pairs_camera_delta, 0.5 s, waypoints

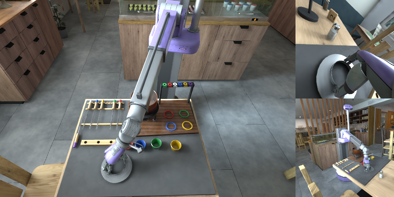R -151 323 802, -2 69 72, -78 44 -45, 79, tips 15 2 122, 24 96 121, 6 95 123, -9 31 76, -18 32 68. Base. Camera 841, 3 -69 -72

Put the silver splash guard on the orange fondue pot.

position x=+1 y=-12 z=-12 rotation rx=+0.0 ry=+1.2 rz=+1.3 grip=-16 thumb thumb_x=+1 thumb_y=+27 thumb_z=-2 index index_x=-1 index_y=-10 index_z=+2 middle middle_x=+0 middle_y=-15 middle_z=-1 ring ring_x=+0 ring_y=-2 ring_z=-7 little little_x=+2 little_y=-2 little_z=-8 | base forward=+0 left=+0 turn_left=+0.0
